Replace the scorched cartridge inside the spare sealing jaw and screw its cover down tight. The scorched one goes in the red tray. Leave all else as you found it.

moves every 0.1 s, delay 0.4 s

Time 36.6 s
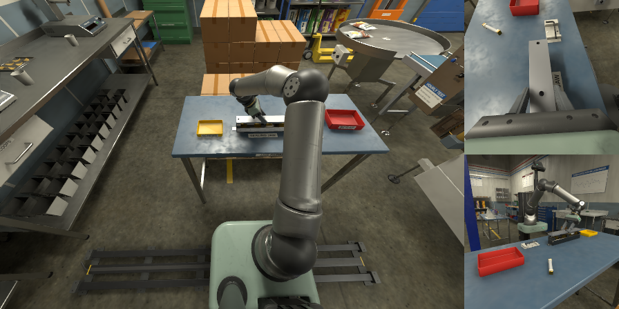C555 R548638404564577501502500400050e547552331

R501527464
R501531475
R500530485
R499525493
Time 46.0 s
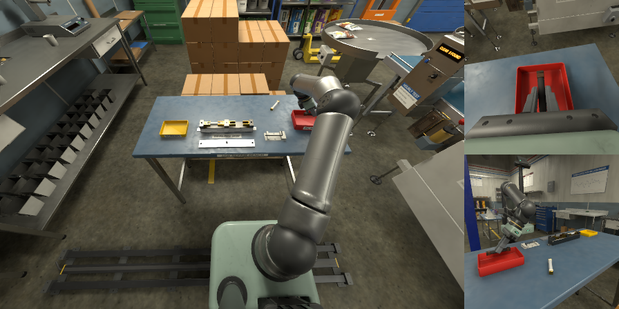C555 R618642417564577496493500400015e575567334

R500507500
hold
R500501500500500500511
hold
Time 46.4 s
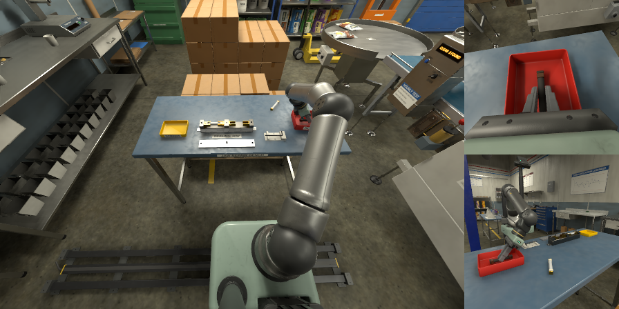C555 R616653416564577496493500400015e574571336

hold
hold
hold
hold
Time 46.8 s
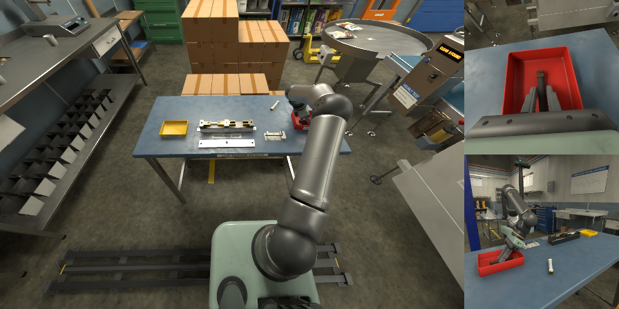C555 R616654417564577496493500400020e574571337

R499493500
R498484500
R495473501e499489494
R492465503500498500510e497485493
R484468510499492500500e493485494
R474477519500484500500
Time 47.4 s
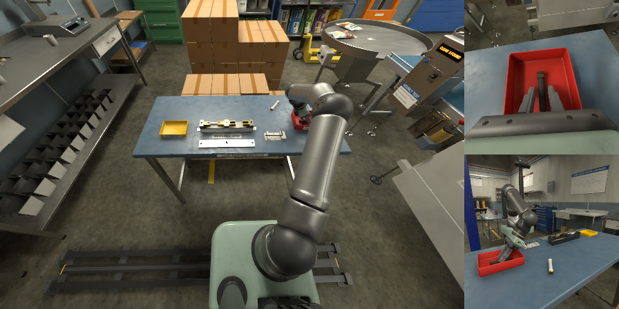C555 R616652417564577496493500400026e574571336

R463491529500476500500
R456500535500471500500
R452504539500468500500
R450504539500467500500
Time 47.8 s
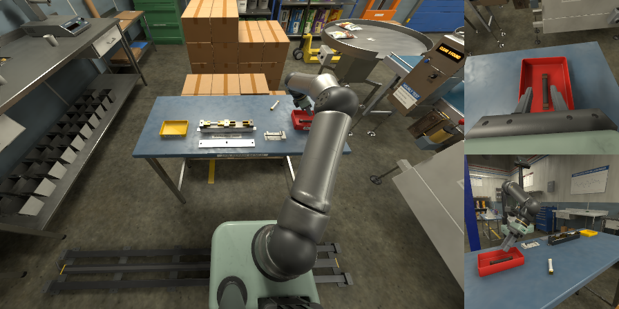C555 R612639419564577499499500400036e572565334

R450505538501467500500e497506505
R453507535501469500500e500509506
R464511527500476500500
R475515519500484500500
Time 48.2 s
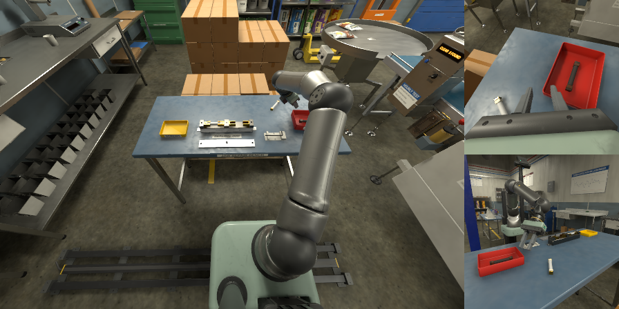C555 R593638434559577525540500408036e567562334

R487515510501492501500
R496511503501497501500
R500507500
hold
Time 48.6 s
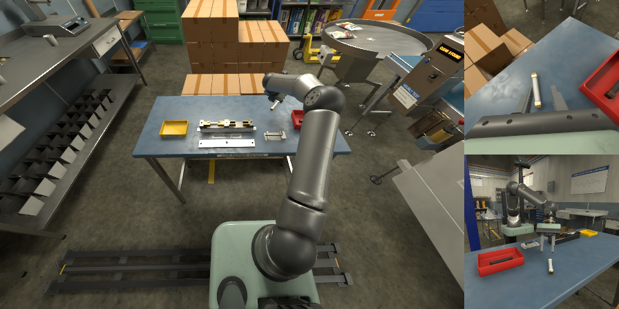C555 R572642450541577549578499437036e566566337

hold
hold
hold
hold
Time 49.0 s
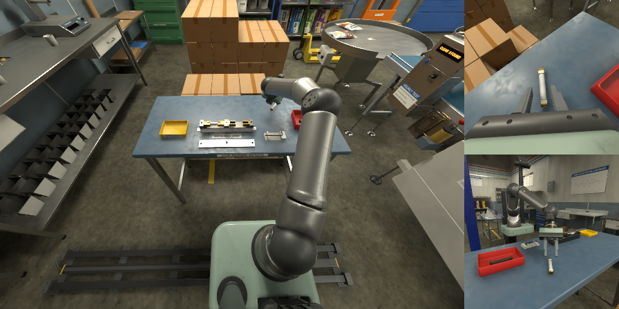C555 R570646451538577552581500441036e566568338

R502503502500500500494
R503507504
R505512506
R506514507500499500500
R506515507
R505512506
R503508504
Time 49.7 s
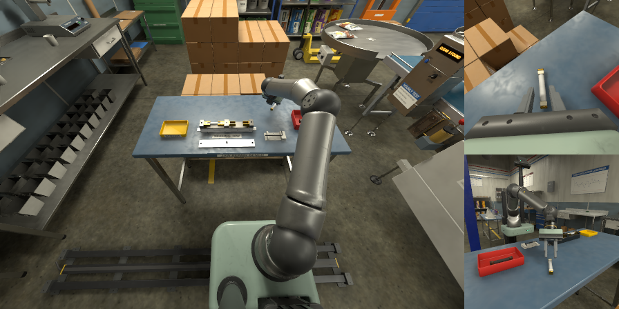C555 R571647452538577552580500441030e566570339

R502504503
hold
hold
R499500500500500500470
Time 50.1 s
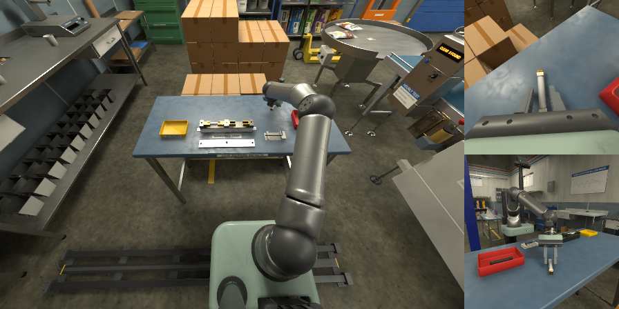C555 R573654455537577552581500441030e566576341

hold
hold
hold
hold
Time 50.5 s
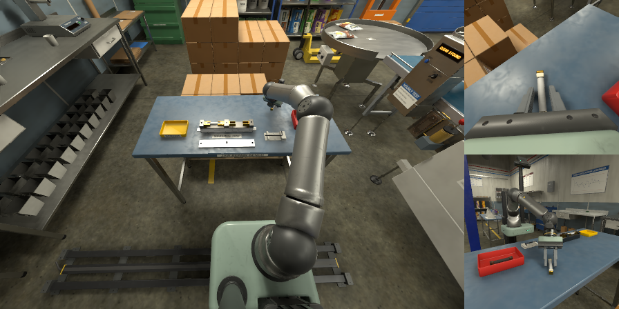C555 R574655456538577552581500441030e566577342

hold
R500496499
R499490498
R495478495
R491468489500501500500e500477490
R491466476500507500500e498468484
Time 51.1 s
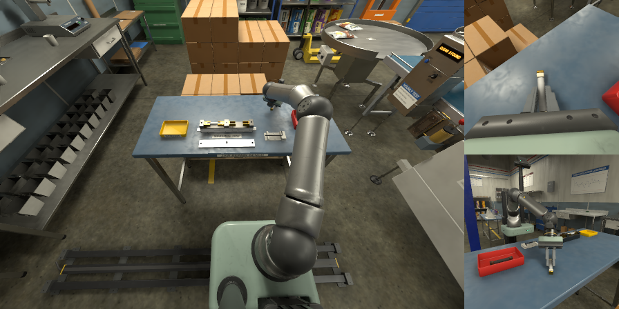C555 R574655456538577552581500441015e566577342

R495471463500514500500e494463481
R502480450499521500500e492463479
R510488441499527500500e492467479
R514493438499529500500e493472480
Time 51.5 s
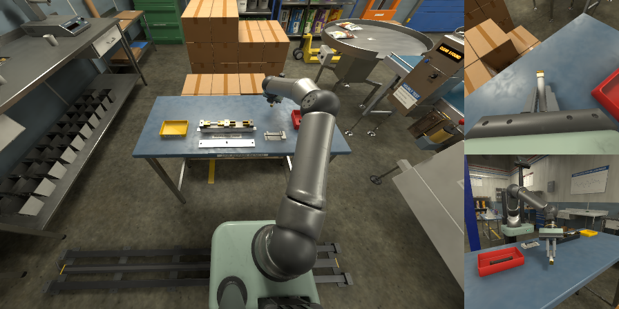C555 R571644452539577551580500440015e566570339

R513495441499528500500e494477482
R510496455499522500500e496485488
R506498471499514499500e498492493
R503500486500507500500
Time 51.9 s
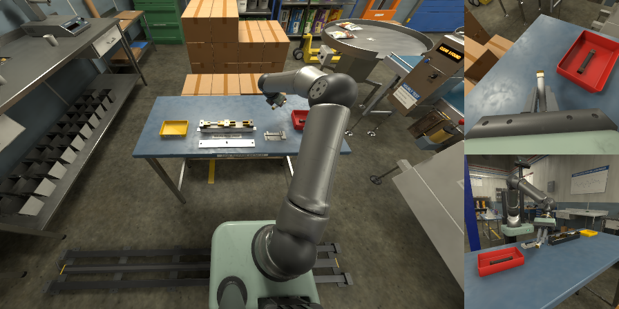C555 R573636429553577536555501417015e563554330

R501500495500503500500
hold
hold
B500501500
